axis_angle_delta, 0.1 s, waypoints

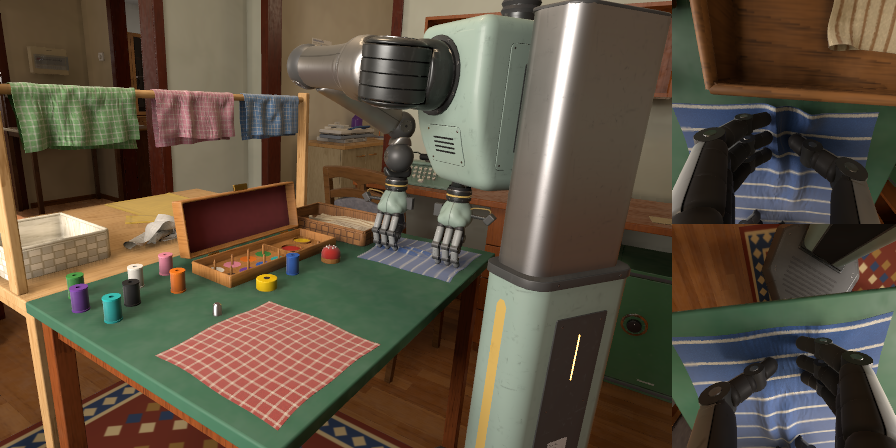R 242 -66 17, -1 1 -100, -51 86 1, 20, tips 0 -16 141, 23 22 145, 0 22 145, -23 26 146. L 395 17 16, -2 2 -100, 51 -86 -2, 17, tips 0 14 140, 23 -23 145, 0 -20 145, -23 -20 144. Base. Camera -609 633 389, 88 -39 -27, -40 -92 4

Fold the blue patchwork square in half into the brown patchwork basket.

right position: 0.1 -0.2 -0.2; rotation: -0.66 -0.20 0.72 0.5; gripper: 3.7; thumb: 0.0 -1.2 0.4; index: 0.0 0.4 0.2; middle: 0.0 0.5 0.2; ring: 0.0 0.0 0.1
left position: 0.0 -0.2 -0.1; rotation: -0.73 -0.35 -0.59 1.1; gripper: 1.5; thumb: 0.0 0.2 0.2; index: 0.0 0.4 0.0; middle: 0.0 0.3 0.1; ring: 0.0 0.1 0.1
base: 0.0 0.0 0.0
